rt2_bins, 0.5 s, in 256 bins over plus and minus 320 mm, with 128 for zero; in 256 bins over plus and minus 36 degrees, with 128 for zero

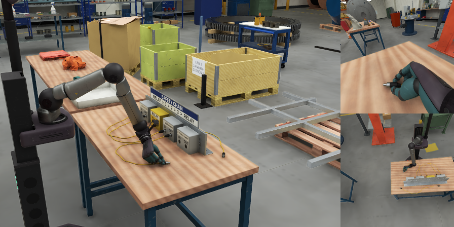R 521 -301 14, 52 -44 -74, -67 -75 -3, 2, tips 15 33 124, 21 57 127, 6 43 65, -10 40 58, -21 40 53. Base. Camera -187 -1751 915, 43 83 -37, 89 -46 0

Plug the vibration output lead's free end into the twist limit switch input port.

0 130 132 144 127 130 153 255 128 126 128 128 130 129 128 128 128 128 128 128 128 128 128 128 128 128
